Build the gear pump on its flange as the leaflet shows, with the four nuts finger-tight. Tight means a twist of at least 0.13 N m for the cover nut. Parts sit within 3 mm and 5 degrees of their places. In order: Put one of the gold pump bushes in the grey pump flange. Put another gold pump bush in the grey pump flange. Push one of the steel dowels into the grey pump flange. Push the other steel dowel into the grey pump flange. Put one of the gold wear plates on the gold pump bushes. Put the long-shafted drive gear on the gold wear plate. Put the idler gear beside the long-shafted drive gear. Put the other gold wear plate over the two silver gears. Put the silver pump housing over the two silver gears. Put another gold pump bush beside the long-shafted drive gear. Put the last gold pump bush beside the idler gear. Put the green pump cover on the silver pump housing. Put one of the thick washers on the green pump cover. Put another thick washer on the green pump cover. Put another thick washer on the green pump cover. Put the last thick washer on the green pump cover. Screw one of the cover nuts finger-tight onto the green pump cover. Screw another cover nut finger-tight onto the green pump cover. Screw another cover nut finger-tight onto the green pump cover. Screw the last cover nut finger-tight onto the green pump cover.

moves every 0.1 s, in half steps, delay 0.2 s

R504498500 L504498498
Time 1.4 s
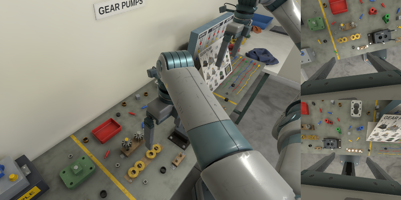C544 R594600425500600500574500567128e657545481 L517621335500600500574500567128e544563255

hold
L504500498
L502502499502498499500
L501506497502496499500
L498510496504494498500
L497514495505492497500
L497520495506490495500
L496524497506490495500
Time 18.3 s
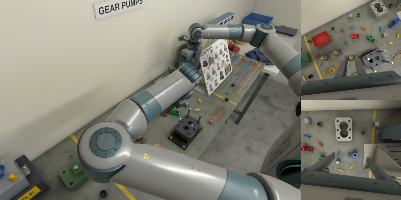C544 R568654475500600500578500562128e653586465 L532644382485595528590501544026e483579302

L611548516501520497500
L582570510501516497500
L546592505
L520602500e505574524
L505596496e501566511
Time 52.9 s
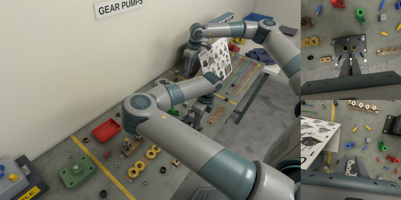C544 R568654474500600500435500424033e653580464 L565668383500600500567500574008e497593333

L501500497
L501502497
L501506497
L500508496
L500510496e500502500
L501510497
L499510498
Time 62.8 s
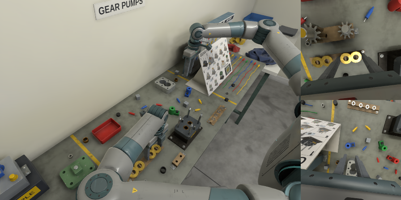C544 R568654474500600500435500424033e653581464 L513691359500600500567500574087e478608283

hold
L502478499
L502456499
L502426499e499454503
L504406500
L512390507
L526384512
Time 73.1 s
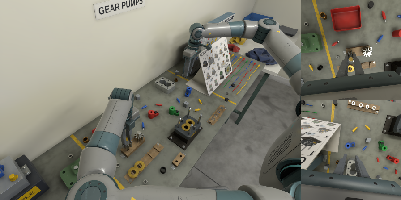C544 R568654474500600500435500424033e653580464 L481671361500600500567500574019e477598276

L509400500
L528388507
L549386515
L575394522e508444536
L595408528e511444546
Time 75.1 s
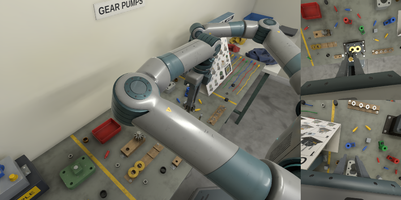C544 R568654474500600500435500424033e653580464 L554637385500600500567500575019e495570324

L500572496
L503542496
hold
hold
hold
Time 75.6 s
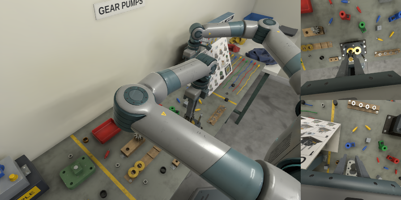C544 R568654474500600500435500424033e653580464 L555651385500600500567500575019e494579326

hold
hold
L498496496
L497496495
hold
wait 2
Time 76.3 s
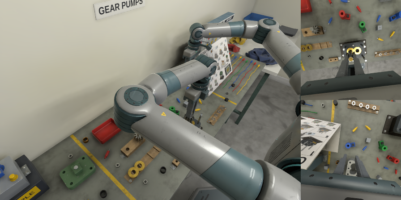C544 R568654474500600500435500424033e653580464 L555651385500600500567500575019e494580325

hold
L501498497
L501500497
L501504497
L501506497
L501508497
L500510496
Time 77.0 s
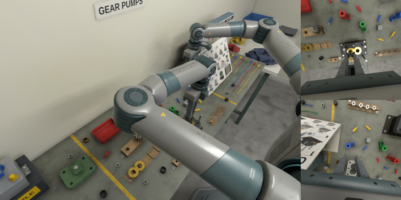C544 R568654474500600500435500424033e653580464 L555652385500600500567500575019e494580326

L500510496
L500510496
L501510497
L501510497
L501510497
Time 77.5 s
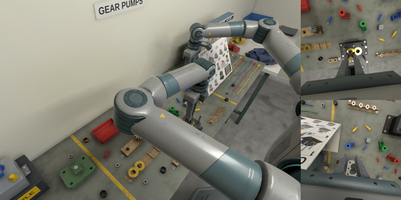C544 R568654474500600500435500424033e653580464 L555655385500600500567500575019e494582326

L501508497
L500508496e501504502
L500508496e500500500
L501510497e501504502
L501510497
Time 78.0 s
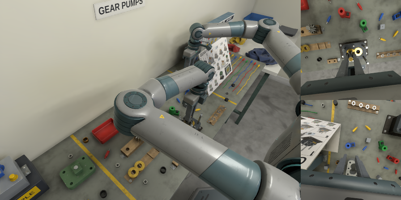C544 R568654474500600500435500424033e653580464 L555658385500600500567500575019e494583326

L501510497
L499510498
L501510497
L501510497
L500508496
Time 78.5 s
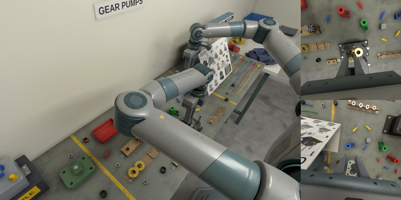C544 R568654474500600500435500424033e653580464 L555661385500600500567500575019e493585326

L500510496
L500510496
L501510497
L501508497
L501508497
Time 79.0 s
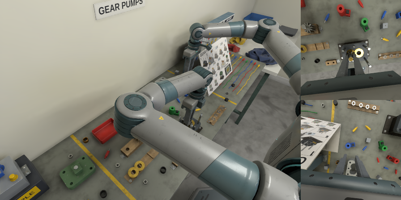C544 R568654474500600500435500424033e653580464 L555664385500600500567500575019e493587327

L501506497
hold
hold
hold
L499500498500500500511
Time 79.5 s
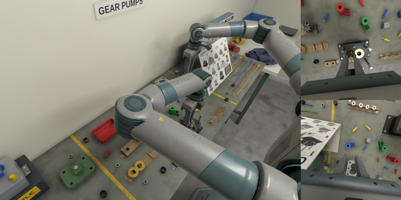C544 R568654474500600500435500424033e653580464 L555666385500600500567500574019e493588327

hold
hold
L500500496
hold
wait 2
L501476497
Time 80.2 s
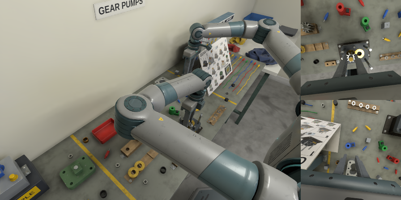C544 R568654474500600500435500424033e653580464 L555666385500600500567500574030e493588327

L501450497
L496422497
L487412495
L450426488500502500500
L407450482500504500500
L376476477500504500500
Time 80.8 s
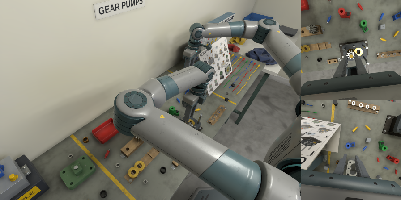C544 R568654474500600500435500424033e653580464 L553654385500600500567500574030e493580324

L362496474500504500500e458508411
L362510474500506500500
L363518476501506502500
L365528475501506502500
L369538475501506502500
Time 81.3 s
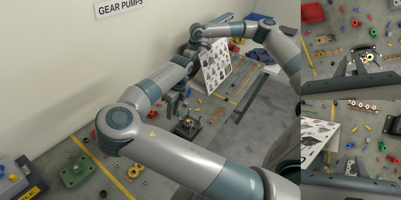C544 R568654474500600500435500424033e653580464 L526651381501600500569499572030e484582305

L374554476
L386564479501506502500
L417568484
L448562489499504503500
L477540493e499522503
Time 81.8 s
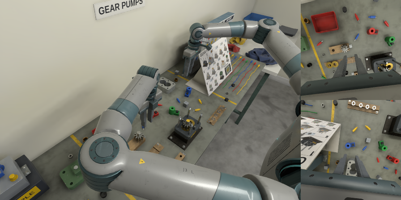C544 R568654474500600500435500424033e653580464 L499661376501600500573499569030e479591292

L492518497e500506504
hold
hold
hold
hold
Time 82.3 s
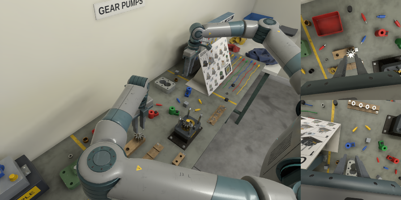C544 R568654474500600500435500424033e653579464 L495668375500600500573500568030e479593292

L499508498500500500508
L499522498
L499538498
L499546498
L499544498
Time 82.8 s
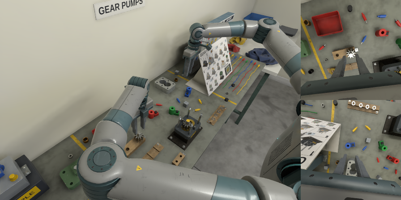C544 R568654474500600500435500424033e653579464 L494671375500600500573500568038e479595292

L499536498
L501522497
hold
hold
hold
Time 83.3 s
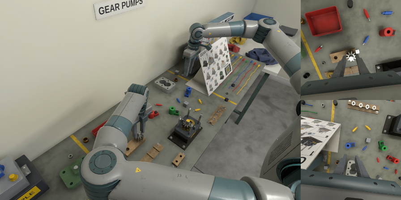C544 R568654474500600500435500424033e653579464 L494679375500600500573500568038e479600292

L502498499502500499462
hold
hold
hold
hold
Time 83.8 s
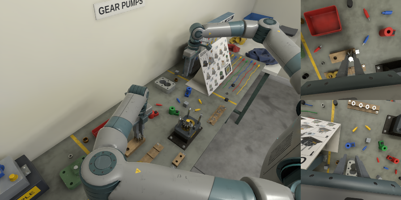C544 R568654474500600500435500424033e653579464 L494679375500600500573500568019e479600292

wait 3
L502498499
hold
hold
L502476499
L502452499
L504422503500498500500e502454504
L512404507500496500500
L537396522500492500500
L563398539500490500500
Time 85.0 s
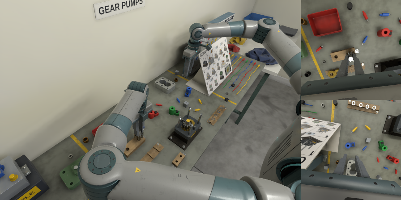C544 R568654474500600500435500424033e653580464 L494671376500600500573500568019e479594292

L585408548500486500500
L598416549500486500500
L606422543500484500500
L612426536500484500500e534452572
L618432530500484500500e538450571
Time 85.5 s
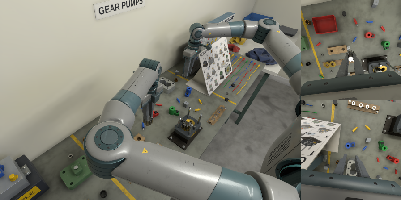C544 R568654474500600500435500424033e653580464 L510651385500600500567500575019e484583305

L622440524500486500500e542450571
L627448520500486500500
L628454515502486499500
L632464508502486499500
L630478503502486499500
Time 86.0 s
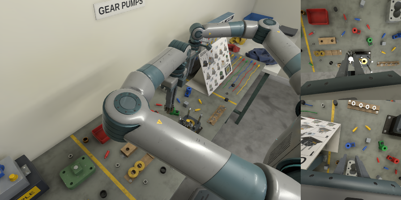C544 R568654474500600500435500424033e653580464 L536638391500600500558500582019e493572320

L615512499500486500500
L590548498499488498500
L555580494499492498500
L524594495
L506588495e496552515
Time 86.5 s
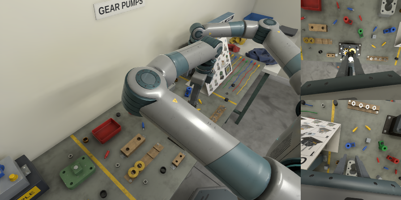C544 R568654474500600500435500424033e653580464 L561642393500600500549500587019e501572333

L503572496e496544511
L503544496e495528504
Le500516504
hold
hold
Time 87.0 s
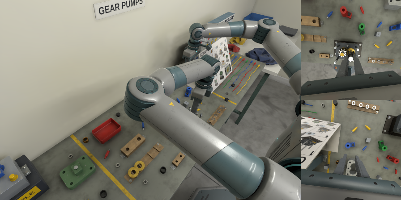C544 R568654474500600500435500424033e653580464 L562657392500600500548500588019e500580335

hold
hold
L498496496
hold
L498496496
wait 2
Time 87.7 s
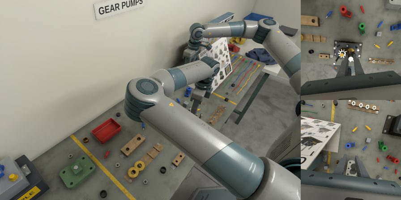C544 R568654474500600500435500424033e653580464 L562657392500600500548500588019e500580335

hold
L500500496
L500504496
L500508496
L499508498
L501510497
L501510497
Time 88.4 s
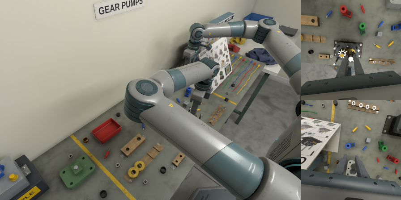C544 R568654474500600500435500424033e653580464 L561658392500600500548500588019e500581334

L501512497
L500510496
L500510496
L500510496
L501510497
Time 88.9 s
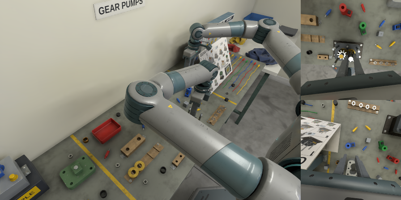C544 R568654474500600500435500424033e653580464 L561662392500600500548500588019e500583335

L501510497
L501510497
L501510497
L501510497
L501508497
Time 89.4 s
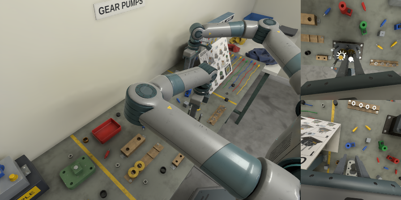C544 R568654474500600500435500424033e653580464 L561665392500600500548500588019e500585335

hold
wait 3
L498498496
L498500496500500500511
hold
hold
